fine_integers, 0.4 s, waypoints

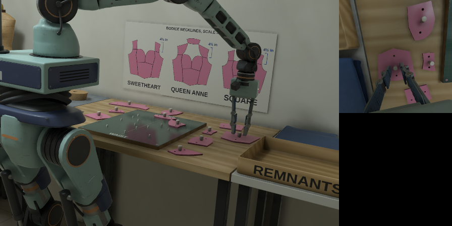R 537 -410 38, 0 0 -100, -17 98 0, 30. Base. Camera -859 -854 417, 86 45 -23, 48 -87 7
53698,-41005,3763,2719,-31262,14,3045,0,0,0

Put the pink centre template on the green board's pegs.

53698,-41005,3363,2713,-31288,62,3044,25,-53,-6
